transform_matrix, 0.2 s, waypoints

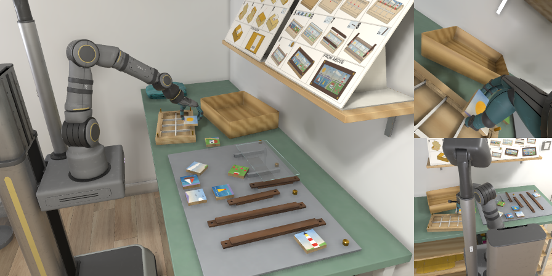R 479 191 79, 3 20 -98, 99 -15 0, 53, tips 14 5 105, 18 70 105, 3 70 105. Base. Camera 265 -1077 631, 19 87 -45, 97 -23 -3
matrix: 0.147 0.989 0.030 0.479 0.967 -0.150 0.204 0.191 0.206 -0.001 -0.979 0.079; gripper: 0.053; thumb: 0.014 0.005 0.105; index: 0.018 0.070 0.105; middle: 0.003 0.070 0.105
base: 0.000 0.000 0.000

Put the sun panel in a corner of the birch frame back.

matrix: 0.147 0.989 0.030 0.479 0.967 -0.150 0.204 0.191 0.206 -0.001 -0.978 0.079; gripper: 0.038; thumb: 0.015 0.019 0.104; index: 0.018 0.061 0.104; middle: 0.003 0.066 0.104
base: -0.004 0.057 0.001
